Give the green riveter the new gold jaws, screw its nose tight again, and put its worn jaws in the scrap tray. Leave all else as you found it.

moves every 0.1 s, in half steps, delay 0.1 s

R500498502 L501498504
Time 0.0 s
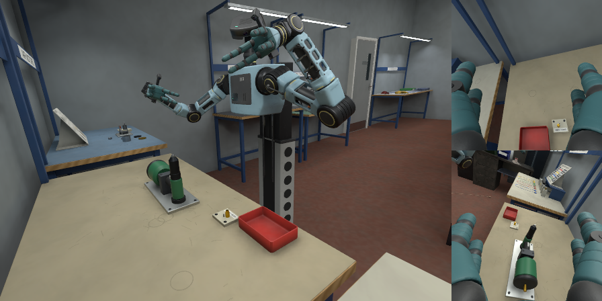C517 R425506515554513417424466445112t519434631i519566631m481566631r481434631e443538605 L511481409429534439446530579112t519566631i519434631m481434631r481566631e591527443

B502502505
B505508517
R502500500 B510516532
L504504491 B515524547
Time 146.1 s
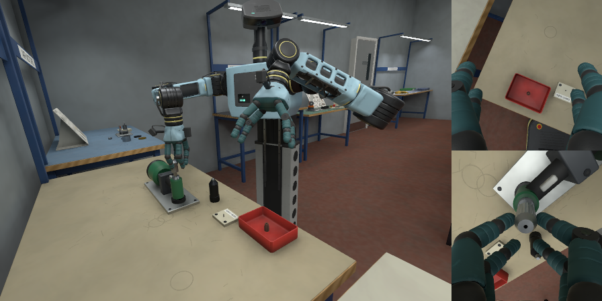C517 R454562433500600500513500599021t518480631i519518632m481515631r481484631e430505506 L518531378469583454418500557112t519566631i519434631m481434631r481566631e602522408

R497500495500550500500t500517493i500478489m500480490r500519490
R496498491500582500500m500486493r500514493
R491498488500612500500i500477490m500489495
R487498487500632500500e509502486
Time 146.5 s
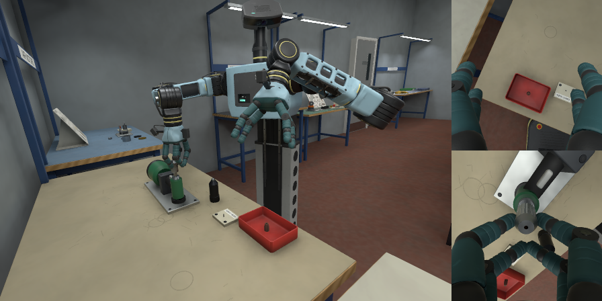C517 R453562431500600500539500592017t518483630i519516631m481506627r481494627e430506505 L518531378469583454418500557112t519566631i519434631m481434631r481566631e602522408

R483498490498638500500e504500493
R480498492498640500500
R477498497498640500500
R476498502500640500500
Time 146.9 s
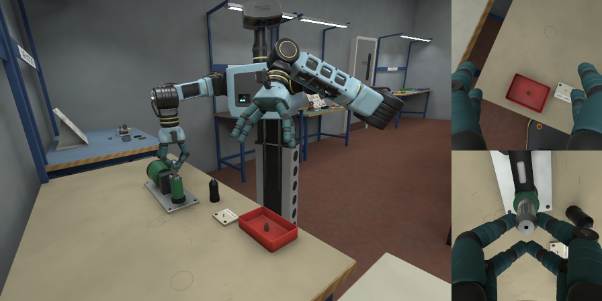C517 R451562429500600500594500535017t518483630i519516631m481505627r481494627e431507503 L518531378469583454418500557112t519566631i519434631m481434631r481566631e602522408

R477498507500640500500
R478498511500640500500e496504507
R479498517500640500500e492498510
R482498521500640500500
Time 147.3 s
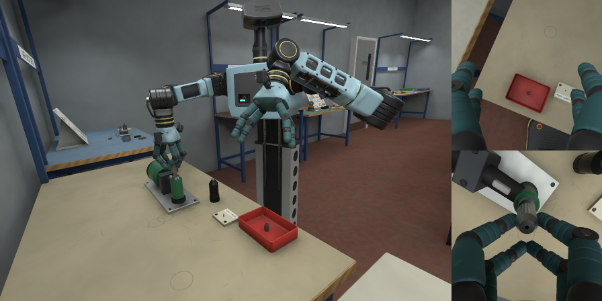C517 R447562429500600500588500453017t518483630i519517631m481505627r481494627e431508505 L518531378469583454418500557112t519566631i519434631m481434631r481566631e602522408

R487498524500640500500
R491498525502640500500
R496498526502640500500
R500498527500640500500e492508518
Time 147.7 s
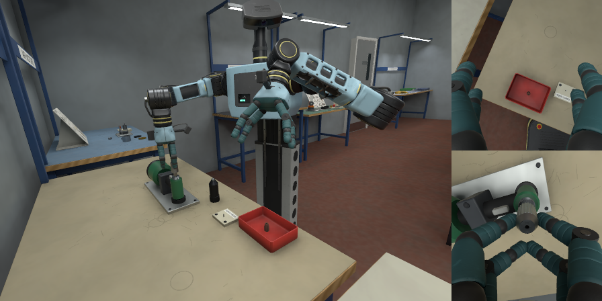C517 R445562432500600499523499403017t518484630i519517631m481505627r481494627e429509508 L518531378469583454418500557112t519566631i519434631m481434631r481566631e602522408

R504498526500640500500e492506518
R510498524500640500500t500514495i500476489r500511495
R513500522500640498500
R517500519500640498500
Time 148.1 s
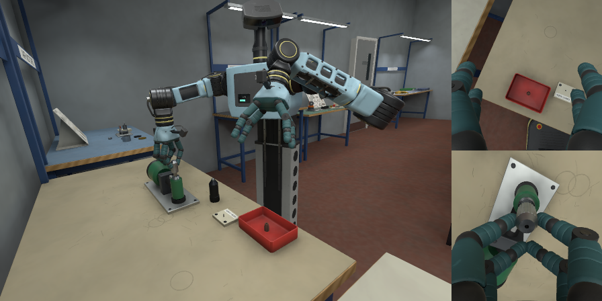C517 R445562435500600499451499413017t518483630i519517631m481505627r481494627e428511511 L518531378469583454418500557112t519566631i519434631m481434631r481566631e602522408

R520498514500640498500
R521498512502642500500e505510495
R522498505502640500500e506508492
R523500501500640500500e508510490
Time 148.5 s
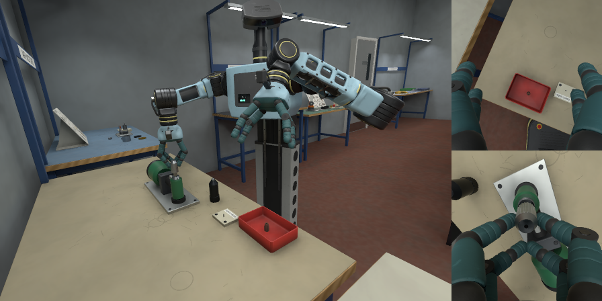C517 R449562438500600500400500490017t518483631i519516631m481506627r481494627e428514512 L518531378469583454418500557112t519566631i519434631m481434631r481566631e602522408

R520498497500632500500e509510488
R514498499500594500500e508510490
R506498501
R503498503500516500500
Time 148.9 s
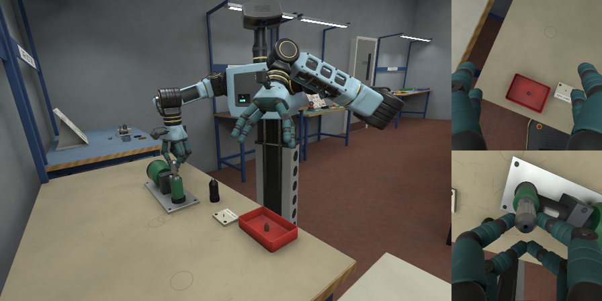C517 R452562437500600500422500562017t518483631i519516631m481506627r481494627e429515510 L518531378469583454418500557112t519566631i519434631m481434631r481566631e602522408

hold
hold
R501498504
hold
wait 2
